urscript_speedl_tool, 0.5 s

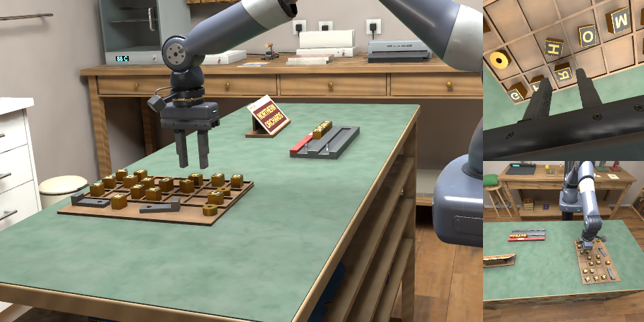R -118 325 1202, 0 100 0, -91 1 41, 36. Base. Camera 1243, -2 26 96, 100 6 0

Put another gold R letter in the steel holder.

speedl(in_tool([0.003, 0.000, 0.032, 0.00, 0.00, 0.00]), a=5)
rq_move(171)
set_base([0.000, 0.000, 0.000])
